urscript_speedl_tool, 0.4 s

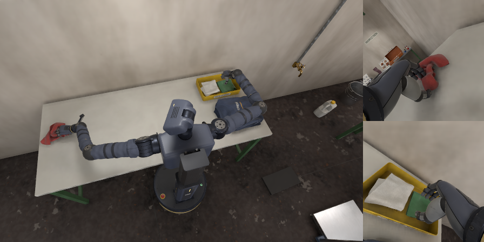R 419 1196 1095, 0 100 4, -21 -4 98, 46, tips 15 16 124, 21 77 125, 4 77 125, -13 77 122, -28 80 109. L -827 1338 645, -41 91 1, 91 41 -3, 42, tips 15 -18 124, 21 -75 126, 4 -75 125, -12 -76 121, -28 -78 109. Base. Camera 2170, 4 87 50, 100 -5 0

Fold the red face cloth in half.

speedl(in_tool([0.000, 0.000, 0.000, 0.00, 0.00, 0.00]), a=5) # right
rq_move(133) # right
set_thumb([0.000, 0.000, 0.000]) # right
set_index([0.000, 0.000, 0.000]) # right
set_middle([0.000, 0.000, 0.000]) # right
set_ring([0.000, 0.000, 0.000]) # right
set_little([0.000, 0.000, 0.000]) # right
speedl(in_tool([0.000, 0.000, 0.000, 0.00, 0.00, 0.00]), a=5) # left
rq_move(196) # left
set_thumb([0.003, -0.038, -0.008]) # left
set_index([0.000, 0.024, -0.005]) # left
set_middle([0.003, 0.012, -0.003]) # left
set_ring([0.000, 0.022, 0.000]) # left
set_little([0.000, 0.020, 0.000]) # left
set_base([0.000, 0.000, 0.000])
